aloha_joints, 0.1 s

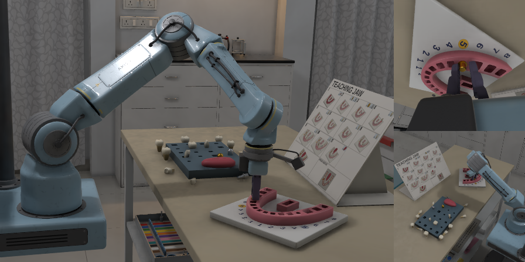R joints -15 50 -61 105 33 69 110, 518 -204 56, 0 1 -100, 29 96 0, 17. Torso joints 522. Base. Camera 41 -1372 494, 26 94 -23, 96 -26 3
[-0.259, 0.876, -1.058, 1.830, 0.581, 1.197, 1.922, 0.24, 0.522, 0.000, 0.000, 0.000]

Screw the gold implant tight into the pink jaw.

[-0.277, 0.841, -1.052, 1.830, 0.540, 1.196, 1.877, 0.24, 0.523, 0.000, 0.000, 0.000]
